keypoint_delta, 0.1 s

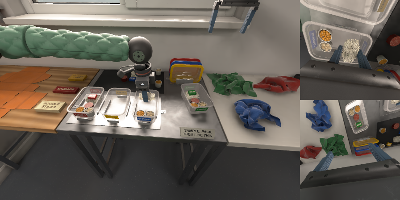R 296 129 543, 0 100 0, -100 0 8, 110. L -17 375 439, 9 100 4, 8 -5 100, 46. Head 5 42. Camera 1268, 0 68 74, 100 0 0

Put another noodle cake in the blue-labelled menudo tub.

R500500500500500500500500500 L500509500499500495500500504
